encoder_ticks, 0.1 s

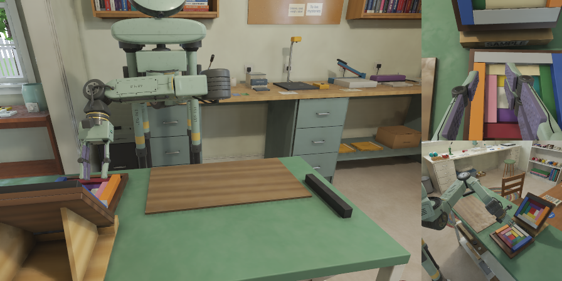R joints -34 103 83 136 111 91 -100, 639 -201 102, 59 -4 -81, -5 -100 1, 40. Torso joints 617. Camera 1313 30 450, -92 14 -37, 16 99 -1
1659,3220,2992,3592,3316,3085,912,40,617

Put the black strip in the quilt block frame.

1523,3208,2970,3633,3320,3051,992,40,617
